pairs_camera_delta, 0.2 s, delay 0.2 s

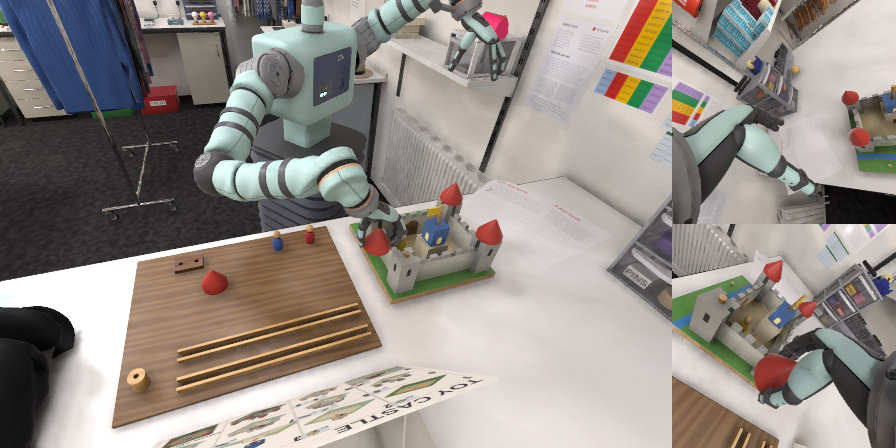R 87 34 676, -5 76 65, 97 -12 21, 49, tips 13 5 105, 18 67 105, 4 68 105. L 313 -349 754, -3 76 65, -82 -39 42, 81, tips 13 10 103, 18 -89 104, 3 -90 105. Base. Camera 1567, 4 -76 -65

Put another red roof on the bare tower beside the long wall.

R: position x=+66 y=+2 z=-2 rotation rx=+0.2 ry=-3.5 rz=-3.7 grip=-15 thumb thumb_x=+1 thumb_y=+12 thumb_z=+0 index index_x=+0 index_y=-8 index_z=-1 middle middle_x=+0 middle_y=-4 middle_z=-1 | L: position x=+0 y=+0 z=+0 rotation rx=-0.1 ry=+0.0 rz=+0.0 | base forward=+0 left=+0 turn_left=+0.0
